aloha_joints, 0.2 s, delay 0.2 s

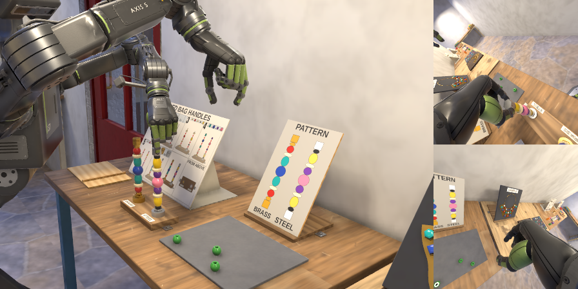R joints 132 53 -104 92 84 -90 57, 520 -328 399, -1 0 -100, 92 -39 -1, 20, tips 15 22 125, 15 72 125, 6 43 73, -10 40 66, -21 39 59. L joints 110 22 -102 108 107 -43 -2, 381 -72 221, 1 0 -100, -11 99 0, 8, tips 17 -28 124, 16 -59 125, 7 -44 65, -10 -41 58, -21 -40 52. Torso joints 380. Base. Camera 366 -1178 547, 15 95 -27, 99 -16 2
[1.925, 0.382, -1.780, 1.881, 1.874, -0.756, -0.028, 0.09, 0.017, -0.028, 0.124, 0.016, -0.059, 0.125, 0.007, -0.044, 0.065, -0.010, -0.041, 0.058, -0.021, -0.040, 0.052, 2.308, 0.933, -1.818, 1.607, 1.463, -1.576, 0.997, 0.21, 0.015, 0.022, 0.125, 0.015, 0.072, 0.125, 0.006, 0.043, 0.073, -0.010, 0.040, 0.066, -0.021, 0.039, 0.059, 0.380, 0.000, 0.000, 0.000]

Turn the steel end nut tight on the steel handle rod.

[1.688, 0.262, -1.534, 1.550, 2.183, -1.233, -0.953, 0.00, 0.016, -0.054, 0.115, 0.021, -0.034, 0.114, 0.007, -0.045, 0.063, -0.010, -0.042, 0.056, -0.021, -0.041, 0.052, 2.308, 0.933, -1.818, 1.607, 1.463, -1.576, 0.996, 0.21, 0.015, 0.022, 0.124, 0.015, 0.072, 0.125, 0.006, 0.043, 0.074, -0.010, 0.040, 0.066, -0.021, 0.039, 0.059, 0.380, 0.000, 0.000, 0.000]
